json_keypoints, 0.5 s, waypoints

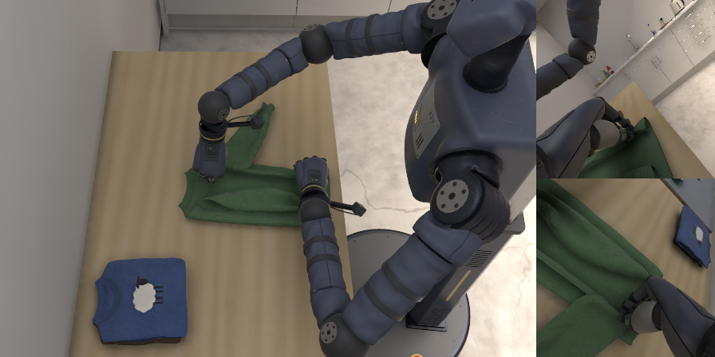R 554 -72 27, 4 -39 -92, 1 92 -39, 0, tips 11 41 124, 18 51 126, 4 54 127, -13 47 121, -28 49 109. L 309 -78 29, 5 -47 -88, -3 88 -47, 0, tips 16 -44 125, 22 -57 127, 2 -47 126, -13 -47 121, -28 -49 109. Base. Camera 407 781 1327, 1 -54 -84, -100 -9 4
{"right": {"points": [549.0, -25.3, 137.4, 554.1, -81.6, 31.1, 554.2, -63.2, 23.2], "thumb": [10.6, 41.4, 123.9], "index": [18.3, 51.5, 125.8], "middle": [4.1, 54.4, 127.1], "ring": [-12.8, 47.4, 121.3], "little": [-28.0, 48.9, 109.1]}, "left": {"points": [302.8, -22.1, 134.5, 308.8, -69.6, 24.0, 309.4, -87.2, 33.4], "thumb": [16.0, -44.4, 125.3], "index": [22.3, -56.9, 127.3], "middle": [2.1, -47.3, 126.1], "ring": [-12.7, -47.2, 121.2], "little": [-27.9, -49.4, 109.5]}, "base": [0.0, 0.0, 0.000]}

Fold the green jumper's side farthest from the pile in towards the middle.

{"right": {"points": [548.6, -18.8, 136.0, 553.6, -76.4, 30.4, 554.0, -58.1, 22.3], "thumb": [18.5, 67.2, 112.5], "index": [19.1, 34.4, 118.8], "middle": [4.9, 43.1, 121.2], "ring": [-12.8, 47.3, 121.3], "little": [-27.9, 49.5, 109.1]}, "left": {"points": [302.0, -20.0, 131.7, 308.8, -69.5, 22.1, 309.3, -87.0, 31.8], "thumb": [17.8, -74.4, 112.1], "index": [19.7, -37.1, 119.5], "middle": [4.5, -39.2, 121.7], "ring": [-12.7, -47.5, 121.1], "little": [-27.7, -49.7, 109.4]}}
